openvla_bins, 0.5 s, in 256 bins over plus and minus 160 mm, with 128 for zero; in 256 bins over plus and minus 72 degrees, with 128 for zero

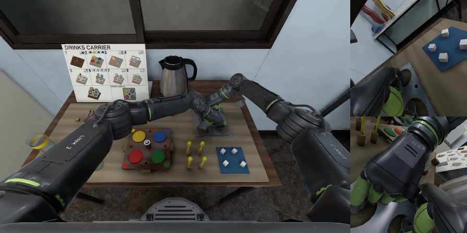R 174 -10 743, 0 62 78, -100 5 -4, 29, tips 16 17 107, 16 78 107, 6 43 74, -10 40 66, -21 39 60. L 181 66 684, 0 62 78, -100 5 -4, 29, tips 16 -17 107, 16 -77 107, 6 -44 74, -10 -40 66, -21 -39 59. Base. Head 0 52. Camera 586, 0 -62 -78

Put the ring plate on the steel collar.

128 128 128 128 128 128 38 129 138 127 129 118 128 128 128 128 128 128 128 128 128 128 128 128 128 128 128 128 37 129 118 127 129 138 128 128 128 128 128 128 128 128 128 128 128 128 128 128 128
